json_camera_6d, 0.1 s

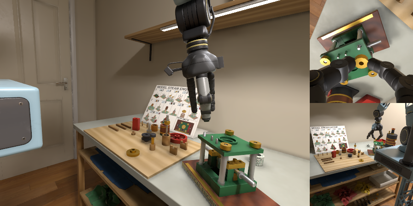R 150 27 451, 15 98 9, 24 -13 96, 18, tips 0 -22 176, 30 94 176, 0 20 178, -30 95 176. Camera 1096, 5 -99 -15
{"arm": {"position": [0.150, 0.027, 0.451], "rotation": [-0.960, 0.123, 0.253, 0.237, -0.128, 0.963], "gripper": 0.018, "thumb": [0.000, -0.022, 0.176], "index": [0.030, 0.094, 0.176], "middle": [0.000, 0.020, 0.178], "ring": [-0.030, 0.095, 0.176]}}

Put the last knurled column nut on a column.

{"arm": {"position": [0.151, 0.047, 0.447], "rotation": [-0.949, 0.123, 0.291, 0.277, -0.117, 0.954], "gripper": 0.004, "thumb": [0.000, -0.012, 0.173], "index": [0.030, 0.095, 0.176], "middle": [0.000, 0.005, 0.173], "ring": [-0.030, 0.095, 0.176]}}
